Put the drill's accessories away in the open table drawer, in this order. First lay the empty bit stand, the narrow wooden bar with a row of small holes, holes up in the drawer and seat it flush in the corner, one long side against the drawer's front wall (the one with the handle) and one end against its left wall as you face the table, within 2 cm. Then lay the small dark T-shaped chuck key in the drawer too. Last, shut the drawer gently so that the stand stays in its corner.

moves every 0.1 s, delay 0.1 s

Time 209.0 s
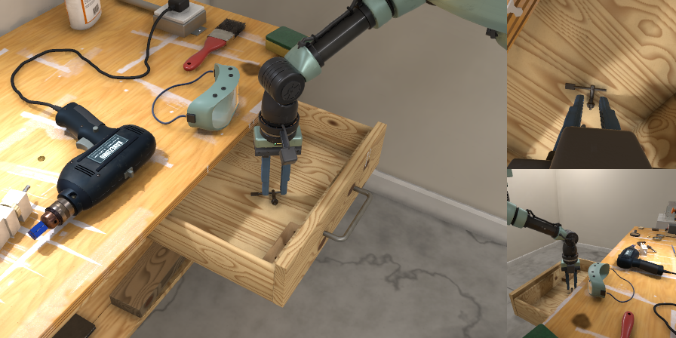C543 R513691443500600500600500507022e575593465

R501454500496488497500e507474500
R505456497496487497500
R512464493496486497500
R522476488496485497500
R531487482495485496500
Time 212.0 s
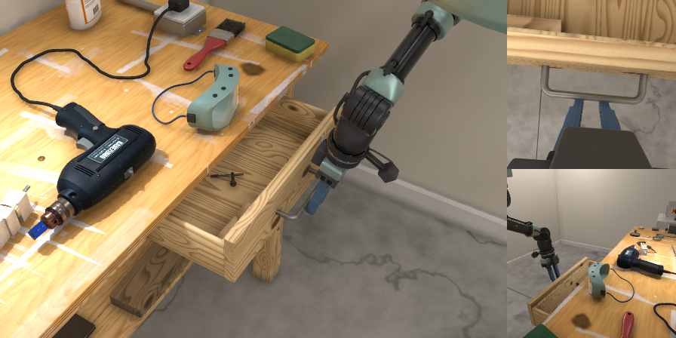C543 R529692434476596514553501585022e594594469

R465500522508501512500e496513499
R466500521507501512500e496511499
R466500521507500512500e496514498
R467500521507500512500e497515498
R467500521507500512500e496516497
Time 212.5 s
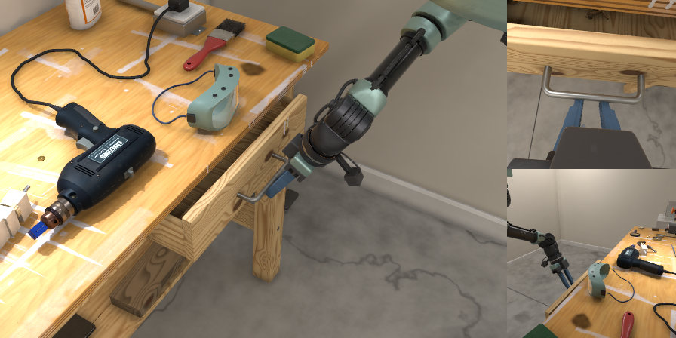C543 R511693446456586527553500585022e592601468

R469500520506500510500
R473500517505500508500
R478499514504500506500
R482499510502500504500
R485499509
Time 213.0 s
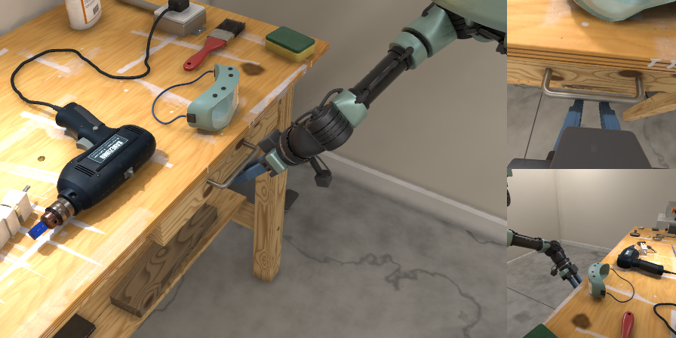C543 R496693455444575535553500585022e590609467

R486499508e490497499
R488499507e490497499
R492499505e493498499
R495499503
R496499502
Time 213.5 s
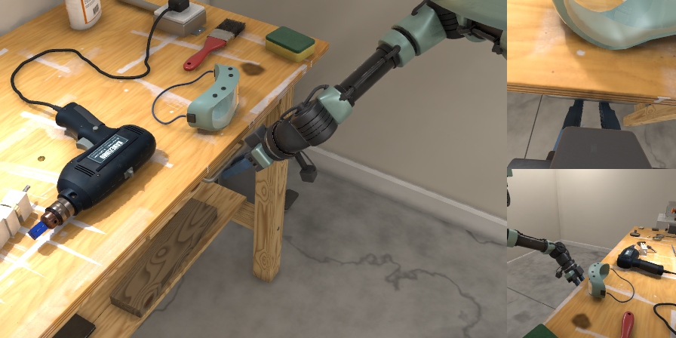C543 R491693458443575535553501585022e586609466

R497499502
R497499501
R498499501
R498499501
R498499501
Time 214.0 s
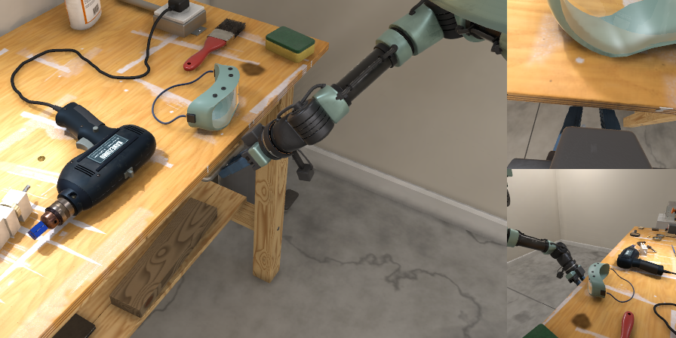C543 R490693459443574535552501585022e585608466

R497499501
R497499502
hold
R497498502
R497498502
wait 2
R500498500500501500500
R504498498499501498500
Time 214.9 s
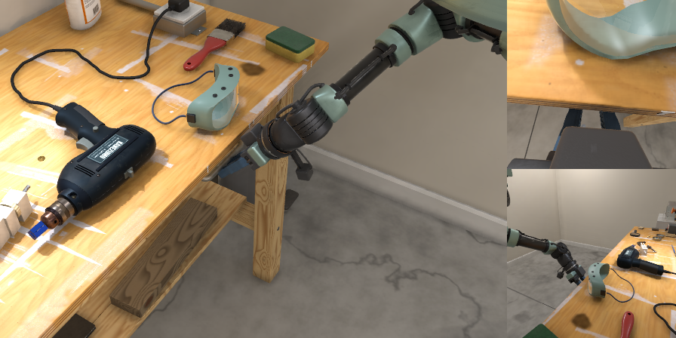C543 R489693459443575534552501585022e584608466

R513499492497501496500
R522499486496500493500e503487503
R528497483495500491500e503480504
R530492481493500489540
R531485481492500488540
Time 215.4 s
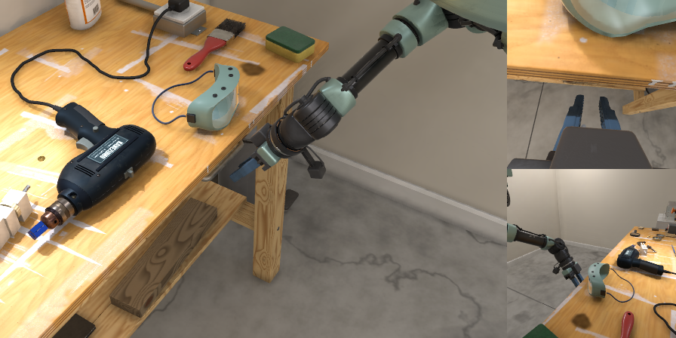C543 R497692454450581531553500585022e586603467

R530481482492500488540
R526483484493500489539
R520486487495500491500e502476500
R514490491497500494500e500484499
R508494495498500496500e499490499
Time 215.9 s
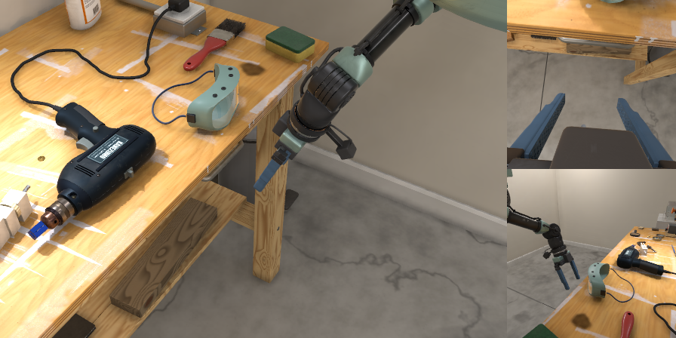C543 R512683445467592520553501585080e588589468

R504498498
hold
R500500500
hold
hold
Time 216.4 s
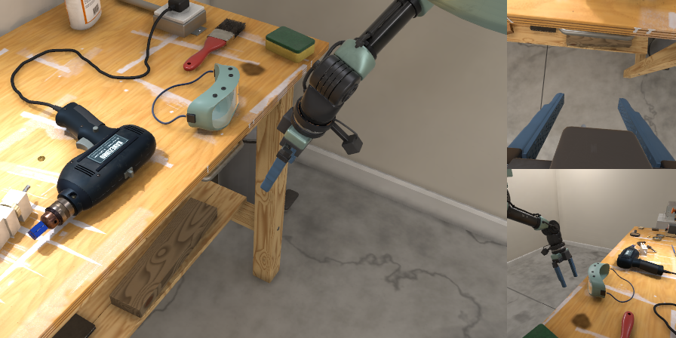C543 R514682444471594518553500585080e589586468

hold
hold
hold
hold
hold
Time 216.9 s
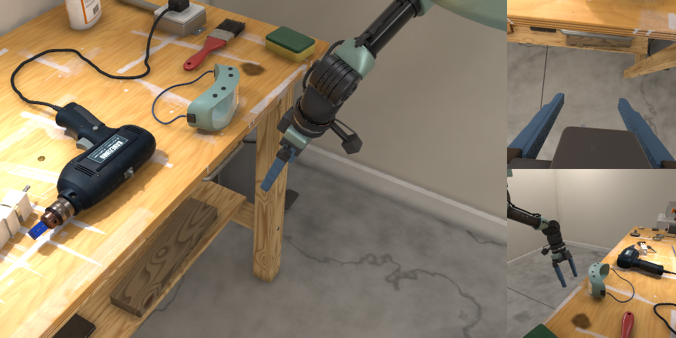C543 R514682444471594518553500585080e588586468

done
